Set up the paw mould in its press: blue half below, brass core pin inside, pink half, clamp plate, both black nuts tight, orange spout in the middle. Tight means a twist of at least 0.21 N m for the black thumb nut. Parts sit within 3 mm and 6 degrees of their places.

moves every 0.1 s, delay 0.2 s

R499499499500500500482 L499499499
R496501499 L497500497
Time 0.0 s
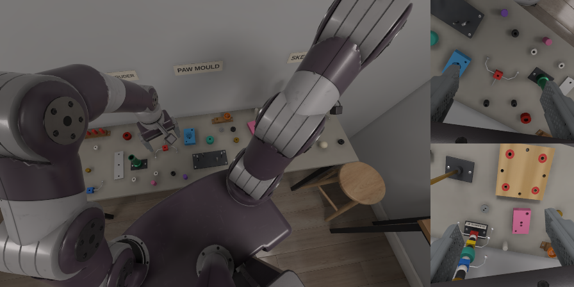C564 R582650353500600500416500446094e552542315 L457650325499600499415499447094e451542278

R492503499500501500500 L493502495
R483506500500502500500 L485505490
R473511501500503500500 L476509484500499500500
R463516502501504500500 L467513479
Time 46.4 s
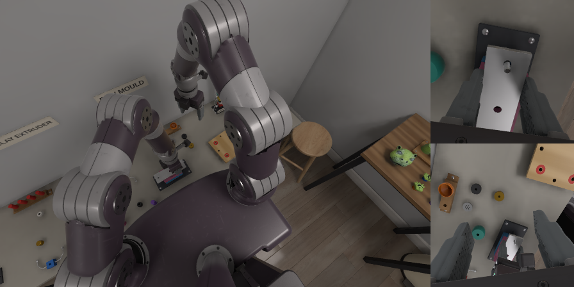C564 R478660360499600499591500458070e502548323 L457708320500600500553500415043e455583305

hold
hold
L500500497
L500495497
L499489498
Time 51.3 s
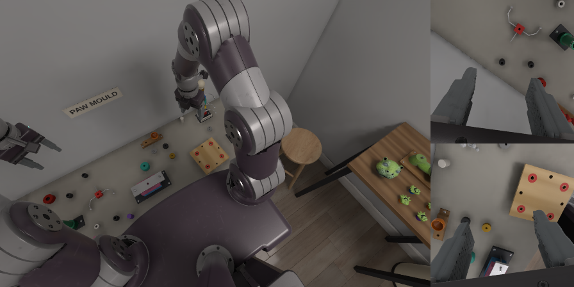C564 R478660360499600499591500458070e503548323 L369639305500600500451500413058e412544266

R496498496501500499500
hold
hold
hold
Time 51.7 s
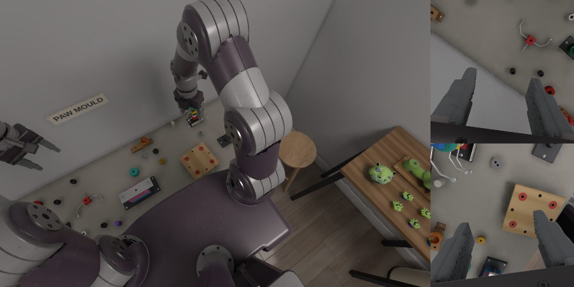C564 R477660359500600500591500458070e501548322 L369640305500600500451500413058e410544265

hold
hold
hold
hold
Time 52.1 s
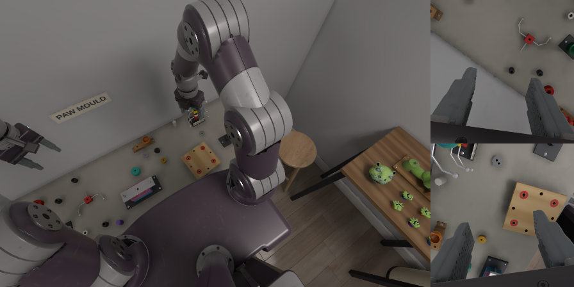C564 R478660360500600500591500458070e502548323 L370640305501600500451500413058e411544266

hold
R497500498500498500500
R493502497500496500476
R485504494500492500500
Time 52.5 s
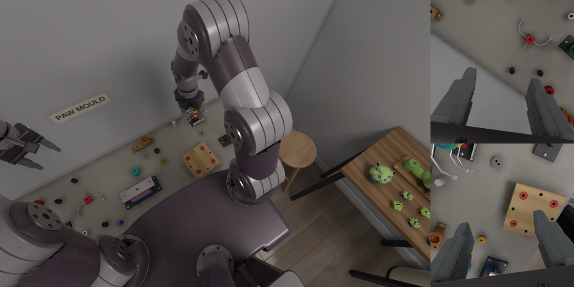C564 R478660360500600500591500458070e502548323 L370640305501600500451500413058e412544266

R477507492500488500500
R469511489500485500500
R464514488500483501500
R462519487500481501500
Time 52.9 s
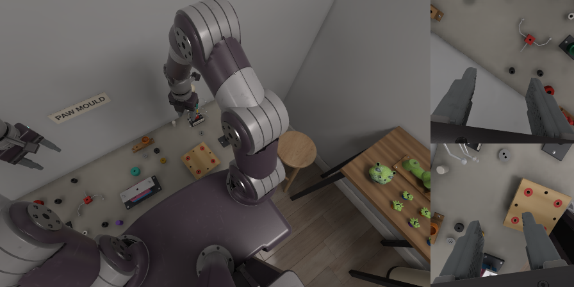C564 R470663357501600500596499471046e495552323 L369640305500600500451500413058e411544266

R461524487500480501500
R462530487500481501500
R463535487500481501500
R465540488500482501500
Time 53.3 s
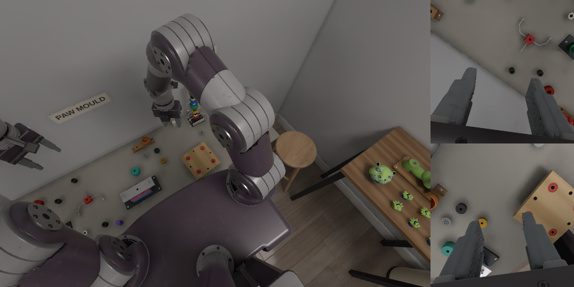C564 R453672352501600500600499500046e483561324 L370640305500600500451500413058e412544266

R468543489500484501500
R470544490500485501500
R471543491501486501500
R478539492501489502500
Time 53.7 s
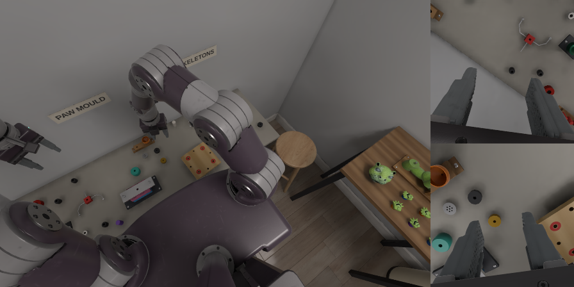C564 R438691347501600499597499525046e470579324 L370640305500600500451500413058e412544266

R486533494500492502500
R493524497500496501500
R498515500
R500506500
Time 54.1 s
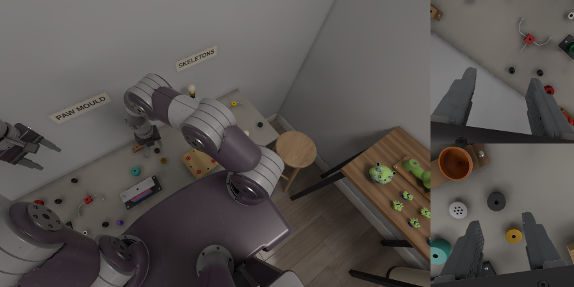C564 R430707344501600500592499540046e464593323 L370640305501600500451500413058e412544266

R501501500
hold
hold
hold
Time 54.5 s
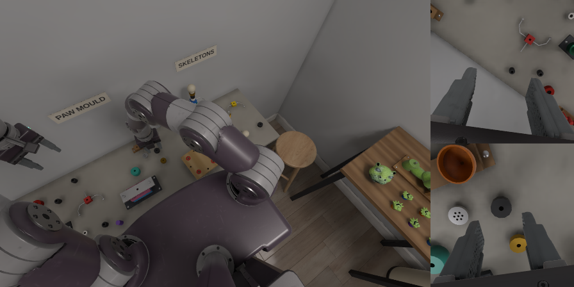C564 R429710344500600500592500540046e463595323 L370640305501600500451500413058e412544266

hold
R502499500 L502499500
hold
R502499500500499500500
hold
R501499500
hold
